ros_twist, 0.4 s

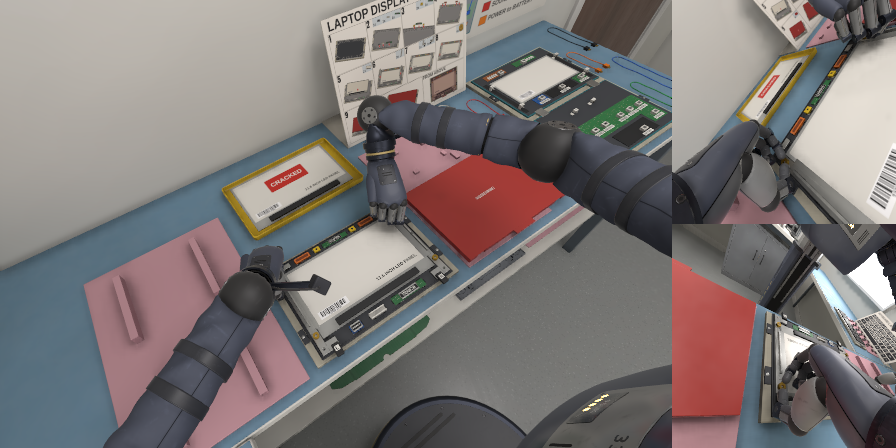R 542 -155 1, -5 3 -100, -90 42 6, 2, tips 17 33 107, 19 56 108, 7 44 74, -10 40 66, -21 39 59. L 554 122 1, 6 -3 -100, -87 49 -6, 1, tips 17 -35 106, 18 -57 107, 6 -44 74, -10 -40 66, -22 -39 59. Base. Camera 216 185 634, 50 -30 -82, -57 -82 -5

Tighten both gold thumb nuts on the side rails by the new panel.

right_twist: {linear: {x: 0.005, y: 0.000, z: 0.000}, angular: {x: 0.00, y: 0.02, z: -1.21}}
right_gripper: {position: 0.000}
right_thumb: {thumb_x: 0.003, thumb_y: 0.023, thumb_z: -0.010}
right_index: {index_x: 0.003, index_y: -0.019, index_z: -0.008}
right_middle: {middle_x: 0.002, middle_y: 0.000, middle_z: -0.012}
right_ring: {ring_x: 0.000, ring_y: 0.000, ring_z: -0.012}
right_little: {little_x: 0.002, little_y: 0.003, little_z: -0.012}
left_twist: {linear: {x: -0.002, y: -0.002, z: -0.003}, angular: {x: -0.01, y: 0.01, z: -1.21}}
left_gripper: {position: 0.000}
left_thumb: {thumb_x: 0.003, thumb_y: -0.018, thumb_z: -0.007}
left_index: {index_x: 0.003, index_y: 0.019, index_z: -0.008}
left_middle: {middle_x: 0.000, middle_y: 0.000, middle_z: -0.009}
left_ring: {ring_x: 0.000, ring_y: 0.000, ring_z: -0.011}
left_little: {little_x: 0.001, little_y: 0.000, little_z: -0.008}
cmd_vel: {linear: {x: 0.000, y: 0.000}, angular: {z: 0.000}}
